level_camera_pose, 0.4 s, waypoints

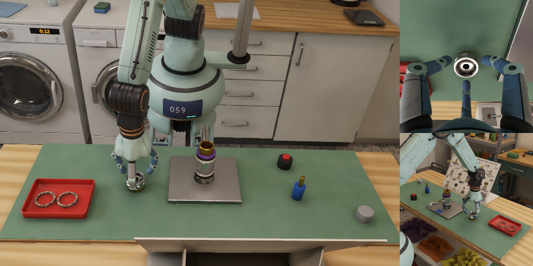R -138 708 708, -1 100 1, 88 1 -48, 64, tips 0 -40 146, 35 20 147, -35 20 147. Base. Camera 764, 3 62 79, 100 -5 0
R465677427499600501588501452064t500500500i500500500m500500500 B500500500

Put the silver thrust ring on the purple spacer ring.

R465679427499600501588501452064i499500500
